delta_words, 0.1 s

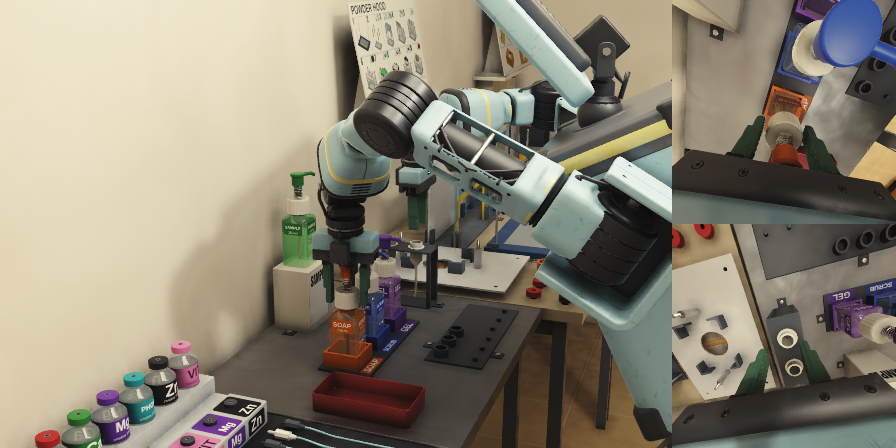R 164 527 1814, 1 100 0, -40 0 -91, 43. L 9 577 1505, 1 100 0, 95 -1 -31, 53. Base. Camera 1491, -1 28 96, 100 2 0

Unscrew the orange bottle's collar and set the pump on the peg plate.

R right 0 L cw 22 B500500500
